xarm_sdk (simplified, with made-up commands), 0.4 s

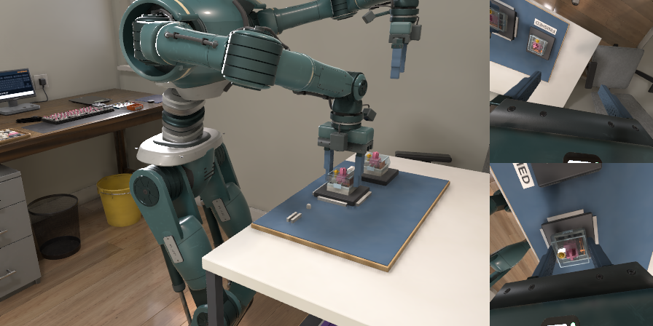R 431 -91 54, 1 1 -100, 98 -19 1, 57. L 499 186 261, 0 0 -100, 0 100 0, 110. Base. Camera 614 -1016 423, -39 85 -34, 91 41 -1
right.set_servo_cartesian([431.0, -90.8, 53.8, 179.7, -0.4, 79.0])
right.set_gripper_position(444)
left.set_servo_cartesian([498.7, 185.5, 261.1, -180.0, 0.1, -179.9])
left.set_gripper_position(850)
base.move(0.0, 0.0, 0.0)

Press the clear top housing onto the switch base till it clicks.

right.set_servo_cartesian([430.2, -90.8, 36.7, 179.8, -0.3, 79.1])
right.set_gripper_position(371)
left.set_servo_cartesian([499.6, 185.5, 260.4, -180.0, 0.0, -179.9])
base.move(-0.1, 0.0, 0.0)
